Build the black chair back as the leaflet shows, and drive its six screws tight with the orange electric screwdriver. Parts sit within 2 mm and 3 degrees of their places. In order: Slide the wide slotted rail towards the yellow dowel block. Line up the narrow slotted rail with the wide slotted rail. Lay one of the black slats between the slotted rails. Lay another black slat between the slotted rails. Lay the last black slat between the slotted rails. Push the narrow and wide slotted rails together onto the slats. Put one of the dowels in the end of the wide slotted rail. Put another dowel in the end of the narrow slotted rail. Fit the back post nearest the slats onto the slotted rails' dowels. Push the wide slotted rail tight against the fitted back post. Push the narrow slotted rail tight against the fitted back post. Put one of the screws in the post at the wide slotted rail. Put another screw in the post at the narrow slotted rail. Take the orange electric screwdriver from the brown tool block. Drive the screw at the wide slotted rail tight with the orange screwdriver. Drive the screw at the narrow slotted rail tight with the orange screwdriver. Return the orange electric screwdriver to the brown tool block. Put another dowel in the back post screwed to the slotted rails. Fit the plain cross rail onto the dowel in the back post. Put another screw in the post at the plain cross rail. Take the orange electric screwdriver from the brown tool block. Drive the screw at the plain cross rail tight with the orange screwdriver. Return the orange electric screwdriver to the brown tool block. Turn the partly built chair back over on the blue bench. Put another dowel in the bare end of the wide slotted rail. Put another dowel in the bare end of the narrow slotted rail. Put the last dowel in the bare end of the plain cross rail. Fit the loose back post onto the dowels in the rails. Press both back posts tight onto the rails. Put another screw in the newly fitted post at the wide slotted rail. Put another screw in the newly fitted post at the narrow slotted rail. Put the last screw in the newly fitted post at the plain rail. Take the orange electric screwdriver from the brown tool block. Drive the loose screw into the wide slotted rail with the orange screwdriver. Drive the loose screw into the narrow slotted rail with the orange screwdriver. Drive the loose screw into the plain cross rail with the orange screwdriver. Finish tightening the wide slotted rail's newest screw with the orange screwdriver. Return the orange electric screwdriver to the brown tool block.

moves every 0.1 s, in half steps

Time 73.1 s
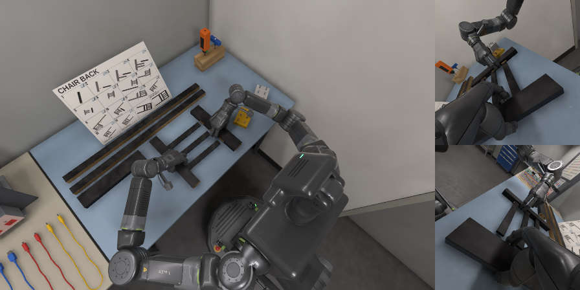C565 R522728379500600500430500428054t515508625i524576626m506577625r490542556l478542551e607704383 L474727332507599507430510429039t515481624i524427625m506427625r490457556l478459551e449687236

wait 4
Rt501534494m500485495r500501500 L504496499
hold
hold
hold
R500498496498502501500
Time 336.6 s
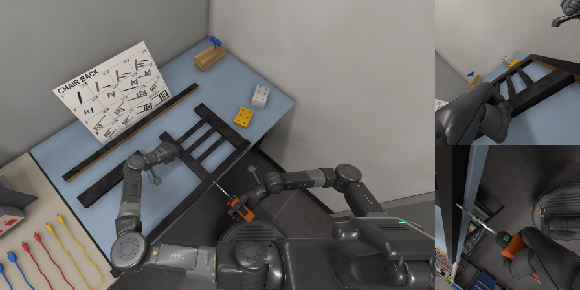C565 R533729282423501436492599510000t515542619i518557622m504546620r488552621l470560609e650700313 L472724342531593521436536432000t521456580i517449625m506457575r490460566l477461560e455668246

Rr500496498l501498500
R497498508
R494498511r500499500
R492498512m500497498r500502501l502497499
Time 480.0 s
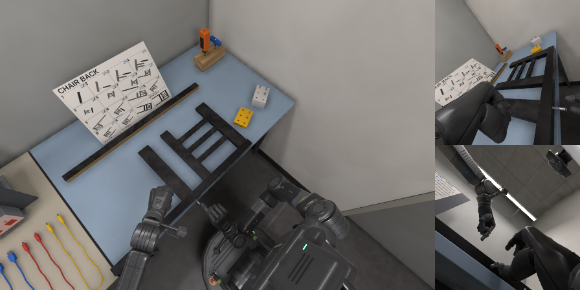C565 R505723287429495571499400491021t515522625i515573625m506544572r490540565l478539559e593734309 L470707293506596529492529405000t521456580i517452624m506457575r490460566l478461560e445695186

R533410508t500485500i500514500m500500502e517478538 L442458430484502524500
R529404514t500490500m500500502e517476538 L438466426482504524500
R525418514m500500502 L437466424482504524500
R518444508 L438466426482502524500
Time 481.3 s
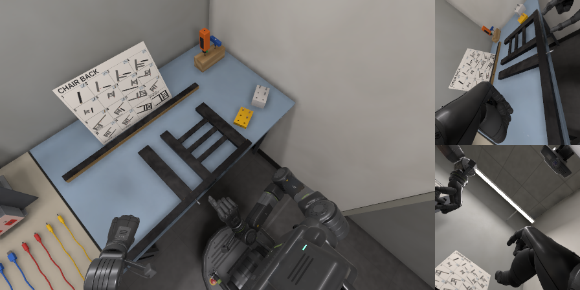C565 R511703289429494571499400491040t515509625i515584625m506544574r490540566l479539560e598728317 L443694262474597505483500402000t521456580i517452624m506457575r490460566l478461560e443676166

R510462541507504495500
R512444564508504493500
R515436576509504490500e538438562
R518430583511506489500e545426564
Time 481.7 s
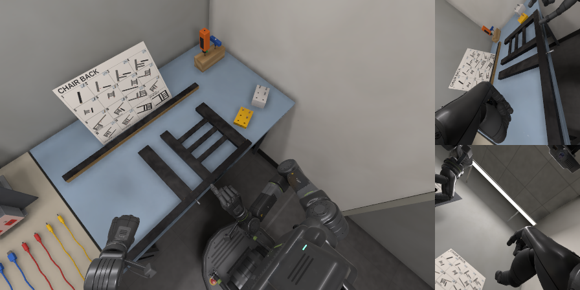C565 R513693301431495572493401486040t515509625i515584625m506544574r490540566l479539560e604720327 L443694263474597505483500402000t521456580i517452624m506457575r490460566l478461560e443676166

R519428585513506489500e551422559
R517436586514506486500e557418551 Le499494498
R514442589515508483500e562412542
R511452597519510482500e566410532
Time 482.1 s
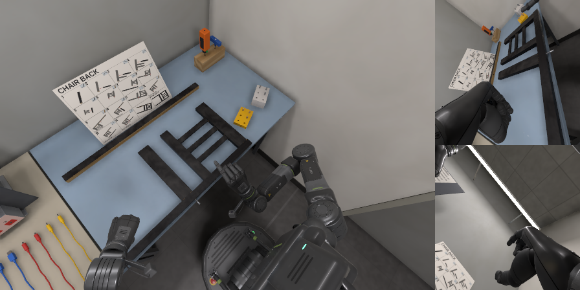C565 R516680320434495575482404477040t515509625i515584625m506544574r490540566l479539560e616702338 L443694263474597505483500402000t521456580i517452624m506457575r490460566l478461560e443675165

R509466598522512479500e566416521
R505478599523512476500 L502500499
R502488598525512475500
R501498594525512475500
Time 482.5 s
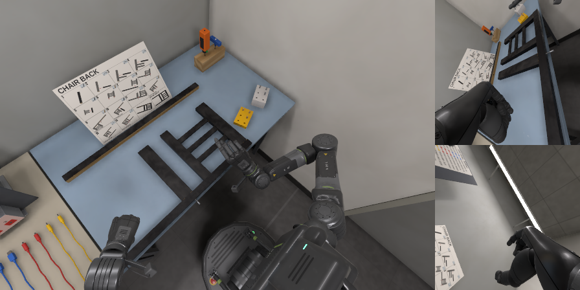C565 R518675341440493579464414464040t515509625i515584625m506544574r490540566l479539560e629686340 L443694263474597505483500402000t521456580i517452624m506457575r490460566l478461560e443675165

R500502592524512473500
R499504591524514473500
R499504591525514475500
R499504589525512475500
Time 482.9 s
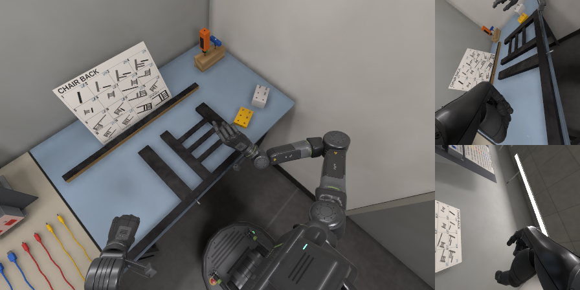C565 R518676361446489583445430455040t515509625i515584625m506544574r490540566l479539560e634680340 L443694263474597505483500402000t521456580i517452624m506457575r490460566l478461560e443675165

R499506589524512473500
R499504589524512473500
R499504589524512473500e496482506
R499504589525512475500
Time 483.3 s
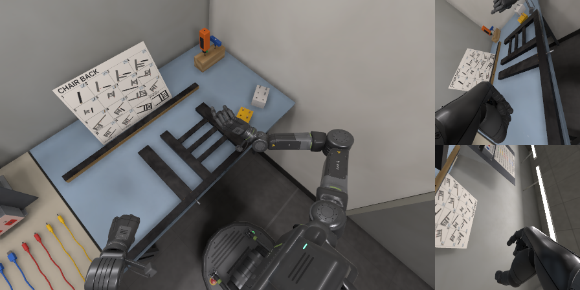C565 R517677380451484586429451450040t515509625i515584625m506544574r490540566l479539560e635676340 L443694263474597505483500402000t521456580i517452624m506457575r490460566l478461560e443675165

R499504584523512476500
R499504567518510480500
R501502545512506487500
R502498521506504493500
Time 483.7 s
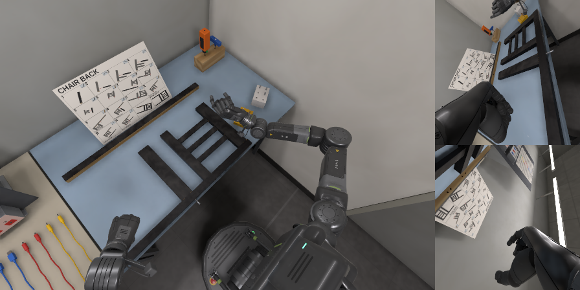C565 R517678395454479587419468450040t515509625i515584625m506544574r490540566l479539560e632676342 L443694263474597505483500402000t521456580i517452624m506457575r490460566l478461560e443675165

hold
hold
R501498497
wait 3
R499498496
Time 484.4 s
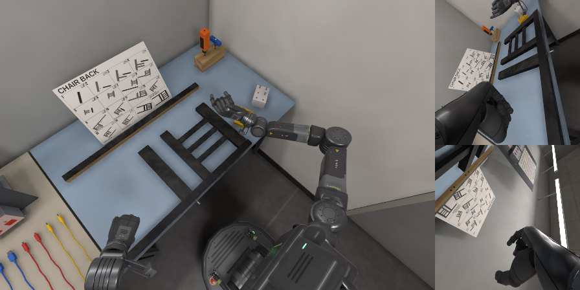C565 R517678396455479587419470450040t515509625i515584625m506544574r490540566l479539560e632676342 L443694263474597505483500402000t521456580i517452624m506457575r490460566l478461560e443675165

hold
hold
hold
R502498499502500499500
R506502509500504494500
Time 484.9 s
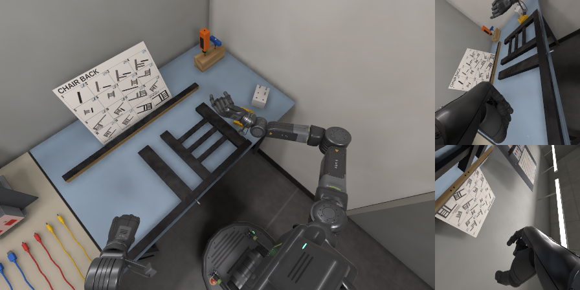C565 R517678396455479587419470450040t515509625i515584625m506544574r490540566l479539560e632676342 L443694263474597505483500402000t521456580i517452624m506457575r490460566l478461560e443675165

R513508523497508486500
R520514535496512478500
R527520541494512468500
R533524539492508462500e520490492
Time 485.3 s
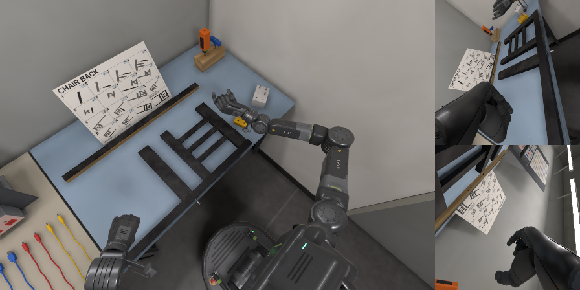C565 R521682403459489591411482458040t515509625i515584625m506544574r490540566l479539560e634674341 L443694263474597505483500402000t521456580i517452624m506457575r490460566l478461560e443675165

R536522531491502461500e523494489
R535518518489494461500e525490488
R531504503491484467500
R527492487492476475500e522482491
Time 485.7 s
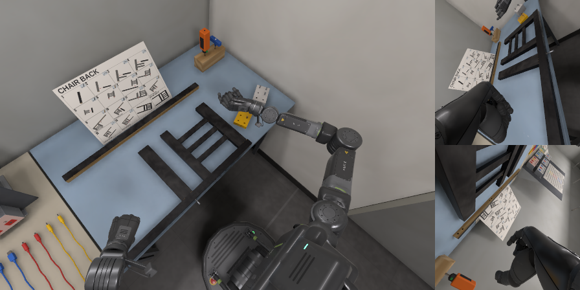C565 R528686407455506589411503455040t515509625i515584625m506544574r490540566l479539560e639672339 L443694263474597505483500402000t521456580i517452624m506457575r490460566l478461560e443675165

R521482477496472484500e523486489
R516468470500470494500e518488491
R514464471503472497500
R509466475504478500500
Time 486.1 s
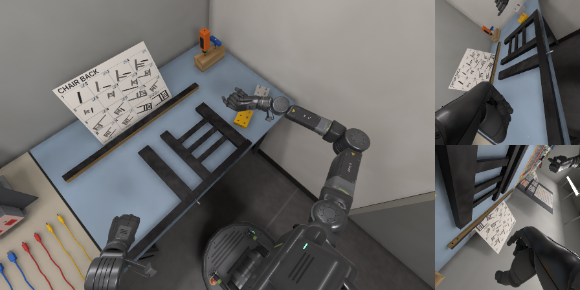C565 R531683402440512579421508439040t515509625i515584625m506544574r490540566l479539560e643669337 L443694263474597505483500402000t521456580i517452624m506457575r490460566l478461560e443675165

R506478483503486501500
R503488492501494502500
hold
R499498498
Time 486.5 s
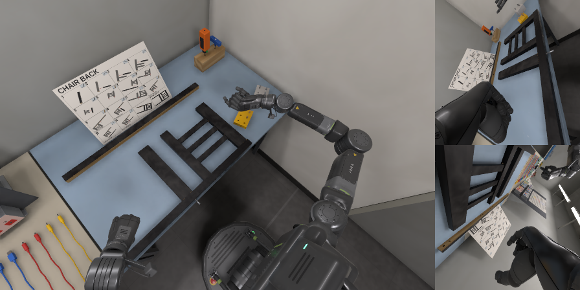C565 R531679399434510574426509433040t515509625i515584625m506544574r490540566l479539560e644669336 L443694263474597505483500402000t521456580i517452624m506457575r490460566l478461560e443675165

hold
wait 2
B502499500
B508495500
B518490500
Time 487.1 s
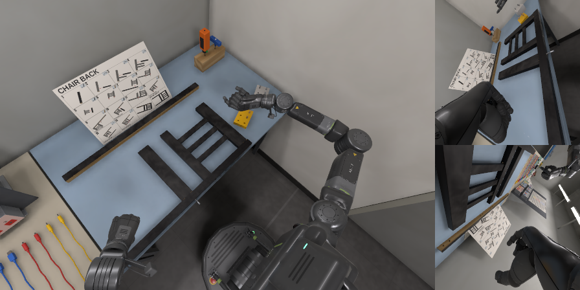C565 R531678400434510574426509433040t515509625i515584625m506544574r490540566l479539560e643669338 L443694263474597505483500402000t521456580i517452624m506457575r490460566l478461560e443675167

B529483500
B538478501
B546473501
B552470500
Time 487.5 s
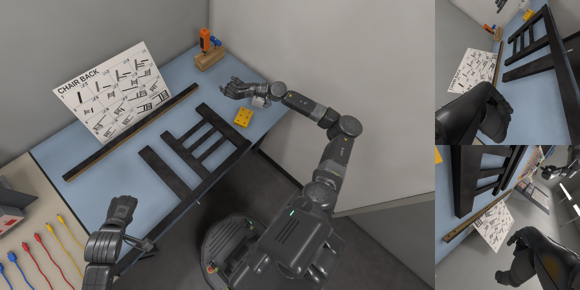C565 R526679417434510574426509433040t515509625i515584625m506544574r490540566l479539560e638669355 L438694281474597505483500401000t521456580i517452624m506457575r490460566l478461560e438675184

B554468500
B556467501
B555467501
B553469500
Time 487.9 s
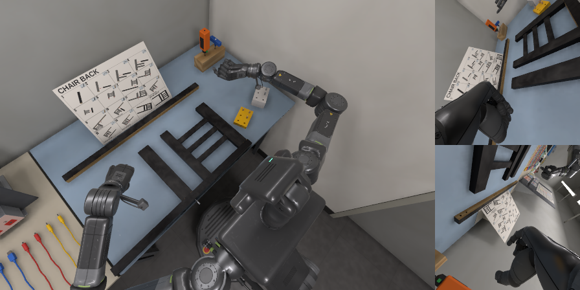C565 R519679444434510574426509433040t515509625i515584625m506544574r490540566l479539560e631669382 L431694308474597505483500401000t521456580i517452624m506457575r490460566l478461560e431675210

B547472500
B541476501
B533481501
B522488500
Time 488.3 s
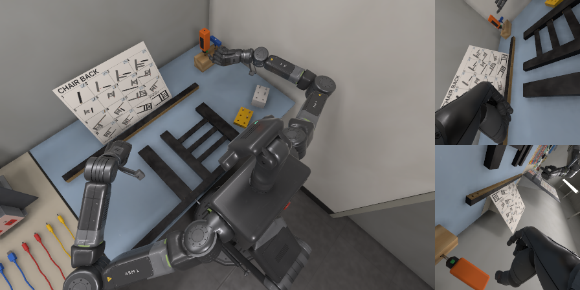C565 R513680465433510574427509433040t515509625i515584625m506544574r490540566l479539560e626669402 L425694328474597504483500401000t521456580i517452624m506457575r490460566l478461560e426675229

B511494500
hold
hold
hold
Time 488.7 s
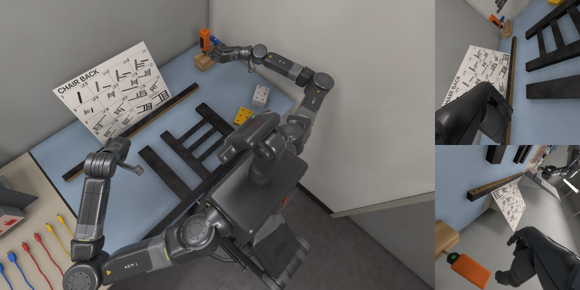C565 R512678467433510574427509433040t515509625i515584625m506544574r490540566l479539560e625669404 L425694330474596505483500401000t521456580i517452624m506457575r490460566l478461560e425675232

hold
hold
hold
hold
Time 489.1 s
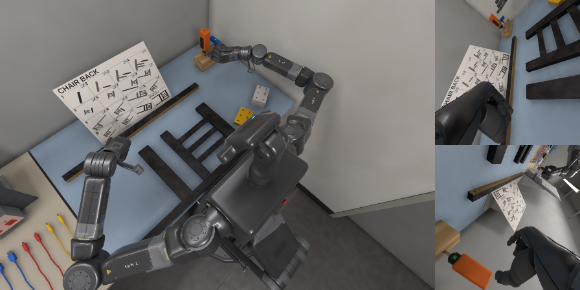C565 R512679468434510574427509433040t515509625i515584625m506544574r490540566l479539560e625669405 L424694331474597504483500401000t521456580i517452624m506457575r490460566l478461560e425675233

R501496497
R498502512500506500500
R493510526500512500500
R490516539500518500500
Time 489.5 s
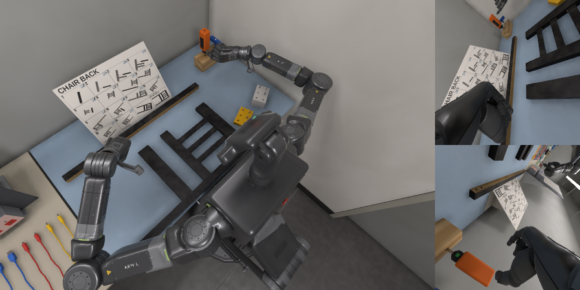C565 R512680469436510576425509435040t515509625i515584625m506544574r490540566l479539560e623670406 L425694330474597505483500401000t521456580i517452624m506457575r490460566l478461560e425675233

R489518543500522500500
R492512535502518499500
R496506523502512499500
hold
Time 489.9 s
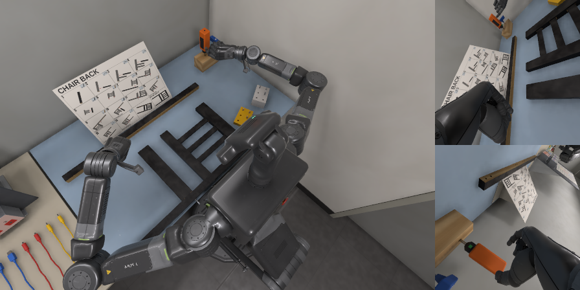C565 R510683479446510584417509446040t515509625i515584625m506544574r490540566l479539560e619670408 L424694331474597505483500401000t521456580i517452624m506457575r490460566l478461560e425675233

R500498500
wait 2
Rt500499500i500501500m500500501
Rt500495501i501507501m499501512r500499505l500499501
Rt500487501i503514501m498510532r499501525l501497513
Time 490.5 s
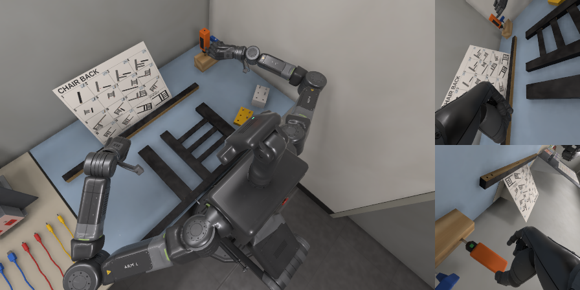C565 R510684479447510584416509446042t515508625i515586626m506544577r490540567l479539560e619670408 L424694330474597505483500401000t521456580i517452624m506457575r490460566l478461560e425675233

Rt500482499i505517499m498538546r497526550l499509538
Rt500484498i505514498m498559538r497556550l494542547
Rm500545519r499558531l491563530
Rt500496499m500526502r500542507l494552507
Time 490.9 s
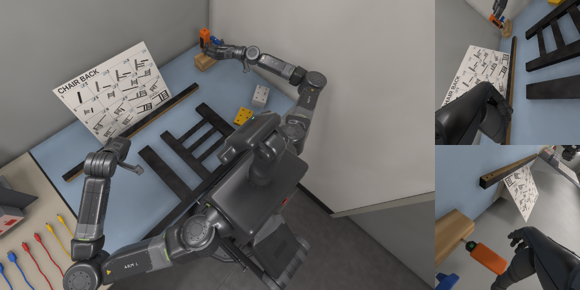C565 R510684479447510584416509446096t515489623i521605624m504595626r487586623l473574610e619670408 L424694330474597505483500401000t521456580i517452624m506457575r490460566l478461560e425675233

Rm500511499r500520498l499526495
Rr500510498l501511494
Rl500507496
R494502507t500507501i500495501m500491500r500495500l500494503
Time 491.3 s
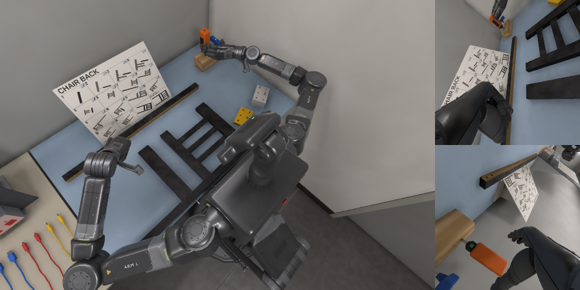C565 R510683479447510584416509446096t515488623i521606624m504606625r488606622l472603603e619670408 L424694330474597505483500401000t521456580i517452624m506457575r490460566l478461560e425675233

R485510523t500513501i500489501m500488500r500488500l500493504
R475518536t500515501i500488501m500488500r500488500
R474518538t500513500i500488500m500488500r500489500l500494502
R472518539t500502500i500499500m500499500l500495502
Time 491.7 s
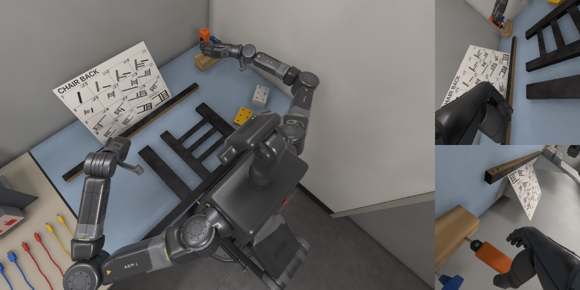C565 R506687486447510584416509446074t515503624i521592626m504592625r488593622l472595607e612674411 L424694330474597504483500401000t521456580i517452624m506457575r490460566l478461560e425675233

R474516538t500514500i500492500m500495500r500493500l500493502
R476516537t500503500i500498500r500499500
R476514537i500496500m500495500r500497500
R476514537501502502500t500506500i500496500
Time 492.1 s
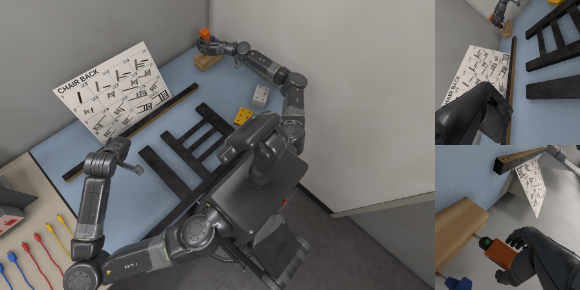C565 R501691493447510584416509446062t515511625i521587626m504587625r488588622l472588609e601679414 L424694330474597505483500401000t521456580i517452624m506457575r490460566l478461560e425675233

R474514538t500498500i500498500
R475516536t500498500
R478514532
R487508520
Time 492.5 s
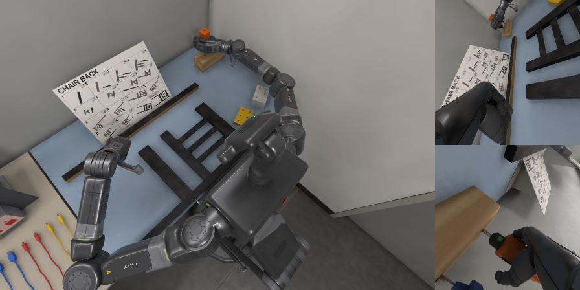C565 R495695502447509584416509447062t515509624i521585626m504586625r488586622l472588609e589682415 L424694330474597505483500401000t521456580i517452624m506457575r490460566l478461560e425675233

R495502509
hold
hold
Rt500505500i500496500m500495500r500495500l500495500
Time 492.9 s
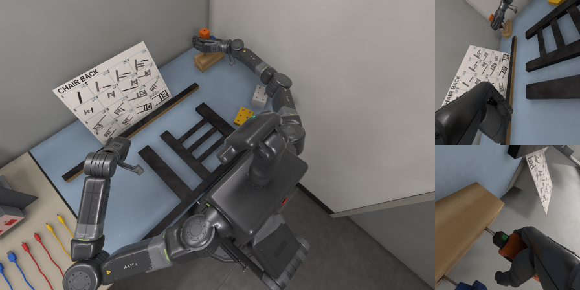C565 R495695504447509585416509447062t515508624i521585626m504586625r488586622l472588609e587682415 L424694330474597505483500401000t521456580i517452624m506457575r490460566l478461560e425675233

hold
Ri500496500m500495500r500495500l500496500
Rt500504500i500495500m500495500r500495500l500496500
Rt500504500i500495500m500495500r500495500l500495500
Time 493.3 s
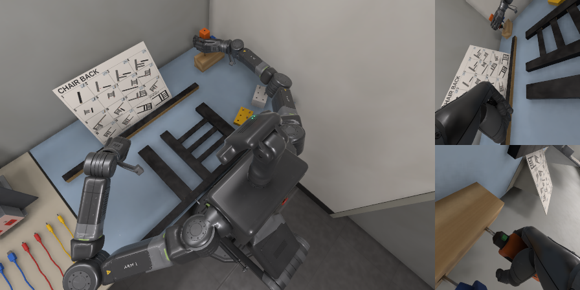C565 R495695504448509585416509447052t515513624i521581626m504580625r488580622l472582609e587682415 L424694330474597505483500401000t521456580i517452624m506457575r490460566l478461560e425675233

Rt500504500i500495500m500495500r500495500
Rt500504500i500495500m500495500r500495500l500495500
Rt500504500i500495500m500495500r500495500l500495500
Rt500504500i500494500m500495500r500495500l500495500
